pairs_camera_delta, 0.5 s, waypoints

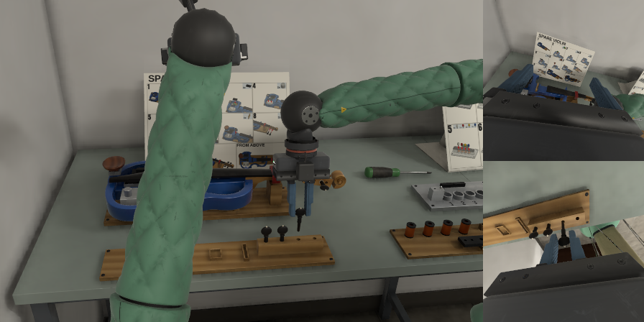R 124 104 949, 1 97 25, 99 -4 10, 22. L -66 -186 806, -7 -13 99, 99 -9 6, 110. Base. Camera 1503, 1 -88 -47

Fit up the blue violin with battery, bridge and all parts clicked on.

R: position x=+22 y=-20 z=+36 rotation rx=+33.7 ry=-1.1 rz=+3.2 grip=-22 | L: position x=+0 y=+0 z=+0 | base forward=+0 left=+0 turn_left=+0.0
